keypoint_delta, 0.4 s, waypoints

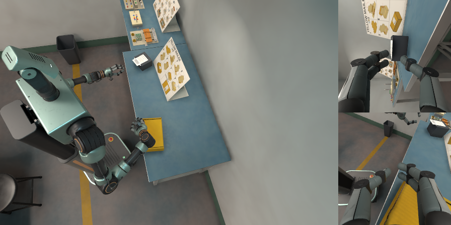R -133 1228 481, -42 56 71, 77 -20 61, 13, tips 0 -16 146, 12 14 147, -12 14 146. L -284 1289 973, 89 10 44, -8 99 -6, 24, tips 0 21 146, 12 -20 147, -12 -20 147. Base. Camera 2167, 7 91 42, 100 -8 0

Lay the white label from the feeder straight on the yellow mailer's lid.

R499500500498501497505499503t500500500i500500500m500500500 L600503584501500496502500496t500499500i500500500m500500500 B500500500
